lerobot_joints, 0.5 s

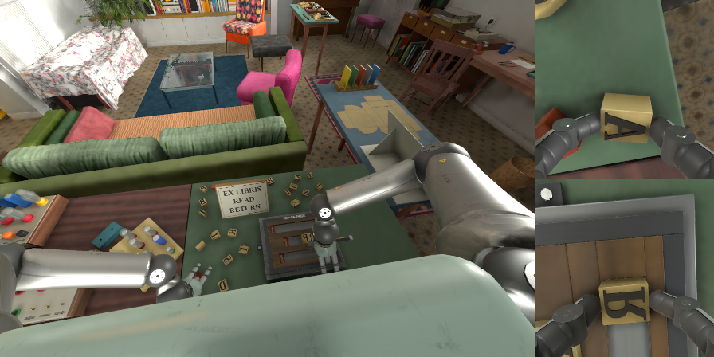R joints 70 41 -123 120 -70 -36 -8, 274 -260 54, -4 -21 -98, -100 2 4, 35, tips 0 -27 145, 23 91 138, 0 26 147, -23 91 138. L joints 54 51 -122 126 -52 -58 134, 201 252 27, 8 11 -99, -93 37 -3, 33, tips 0 27 145, 23 -96 135, 0 -24 146, -23 -96 135. Torso joints 914. Base. Head -9 54. Camera 126 -10 810, 57 -9 -81, -15 -99 0
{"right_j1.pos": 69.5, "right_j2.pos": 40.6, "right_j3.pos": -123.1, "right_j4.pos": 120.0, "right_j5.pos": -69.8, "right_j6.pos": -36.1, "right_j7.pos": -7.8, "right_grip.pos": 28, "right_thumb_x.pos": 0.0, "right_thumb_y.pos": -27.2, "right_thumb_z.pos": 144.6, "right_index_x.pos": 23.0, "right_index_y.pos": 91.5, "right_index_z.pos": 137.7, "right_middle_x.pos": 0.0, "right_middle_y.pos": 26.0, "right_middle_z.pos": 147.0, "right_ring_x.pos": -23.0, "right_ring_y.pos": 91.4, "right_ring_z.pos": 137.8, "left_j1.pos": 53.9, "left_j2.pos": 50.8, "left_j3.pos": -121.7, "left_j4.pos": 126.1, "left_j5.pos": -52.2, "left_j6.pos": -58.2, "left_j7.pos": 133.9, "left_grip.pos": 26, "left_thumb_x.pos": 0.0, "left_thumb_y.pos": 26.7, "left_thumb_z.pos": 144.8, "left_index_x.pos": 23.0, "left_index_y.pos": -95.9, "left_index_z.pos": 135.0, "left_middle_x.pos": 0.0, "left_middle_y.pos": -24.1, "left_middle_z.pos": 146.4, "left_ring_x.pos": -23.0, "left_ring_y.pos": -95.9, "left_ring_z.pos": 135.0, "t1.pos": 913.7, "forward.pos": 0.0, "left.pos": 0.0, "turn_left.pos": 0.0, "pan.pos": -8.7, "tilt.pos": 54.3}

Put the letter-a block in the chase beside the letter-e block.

{"right_j1.pos": 69.2, "right_j2.pos": 41.1, "right_j3.pos": -123.4, "right_j4.pos": 120.3, "right_j5.pos": -69.1, "right_j6.pos": -37.4, "right_j7.pos": -8.0, "right_grip.pos": 36, "right_thumb_x.pos": 0.0, "right_thumb_y.pos": -33.8, "right_thumb_z.pos": 144.4, "right_index_x.pos": 23.0, "right_index_y.pos": 91.8, "right_index_z.pos": 137.0, "right_middle_x.pos": 0.0, "right_middle_y.pos": 30.1, "right_middle_z.pos": 147.0, "right_ring_x.pos": -23.0, "right_ring_y.pos": 91.8, "right_ring_z.pos": 137.0, "left_j1.pos": 58.9, "left_j2.pos": 46.2, "left_j3.pos": -119.6, "left_j4.pos": 134.8, "left_j5.pos": -73.8, "left_j6.pos": -56.8, "left_j7.pos": 153.8, "left_grip.pos": 14, "left_thumb_x.pos": 0.0, "left_thumb_y.pos": 23.6, "left_thumb_z.pos": 144.1, "left_index_x.pos": 23.0, "left_index_y.pos": -94.0, "left_index_z.pos": 135.8, "left_middle_x.pos": 0.0, "left_middle_y.pos": -19.1, "left_middle_z.pos": 145.4, "left_ring_x.pos": -23.0, "left_ring_y.pos": -94.0, "left_ring_z.pos": 135.8, "t1.pos": 913.6, "forward.pos": -0.1, "left.pos": -0.1, "turn_left.pos": 0.0, "pan.pos": -8.6, "tilt.pos": 54.3}
